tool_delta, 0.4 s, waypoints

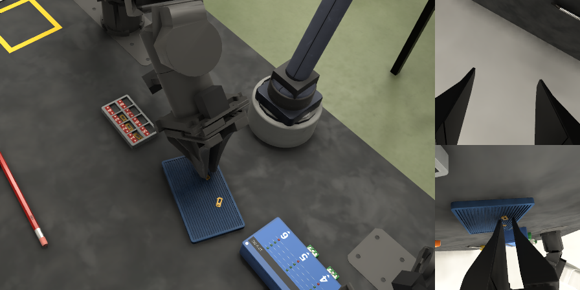R 45 588 374, 44 73 -52, 77 0 64, 13. L 128 460 84, -83 44 -34, 50 35 -79, 75. Camera 1457, 8 82 57, 99 -10 0

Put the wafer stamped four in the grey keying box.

R498499502500499500499 L500500500
